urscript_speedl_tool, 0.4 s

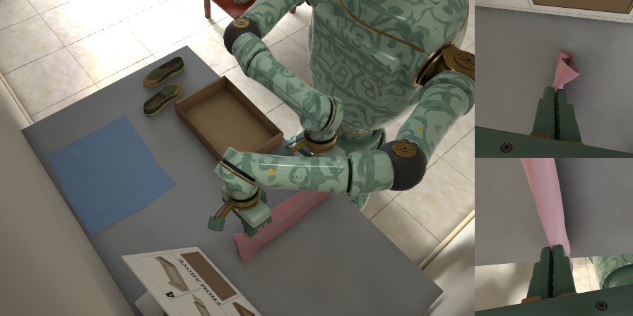R 215 809 444, 16 97 -19, -59 24 77, 2. L 44 811 309, 14 97 -18, -60 23 77, 2. Base. Camera 926, 2 85 52, 100 -2 0

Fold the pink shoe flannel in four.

speedl(in_tool([0.001, 0.051, 0.018, 0.04, 0.00, 0.00]), a=5) # right
rq_move(245) # right
speedl(in_tool([0.001, 0.053, 0.019, 0.05, -0.01, 0.00]), a=5) # left
rq_move(245) # left
set_base([0.000, 0.000, 0.000])
